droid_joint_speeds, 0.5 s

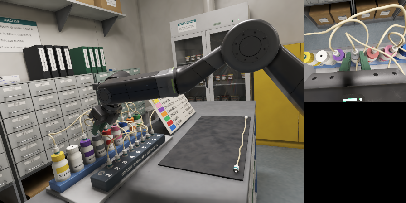R joints -12 52 40 -12 46 17, 878 80 148, 67 0 -74, 0 -100 0, 23. Torso joints 339. Base. Camera 331 519 356, 53 -82 -19, -85 -52 -13

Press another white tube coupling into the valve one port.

[0.04, -0.31, 0.27, 0.18, 0.28, 0.23, 0.79, 0.000, 0.000, 0.000, 0.000]
